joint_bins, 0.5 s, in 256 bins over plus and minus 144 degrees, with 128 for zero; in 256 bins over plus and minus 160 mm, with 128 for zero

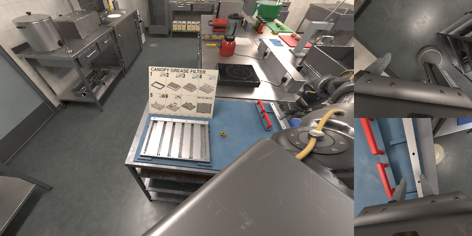R joints 64 92 -116 50 -33 28 -73, 200 -888 83, 16 -13 -98, -64 -77 0, 34. L joints -28 125 23 116 -67 23 136, 418 475 326, 0 0 -100, 0 -100 0, 110. Torso joints 906. Base. Head -35 48. Camera 115 -46 700, 55 -38 -74, -57 -82 0

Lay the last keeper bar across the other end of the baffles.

126 127 125 125 132 131 131 80 128 128 128 128 128 128 128 255 128 128 128 128 128 128
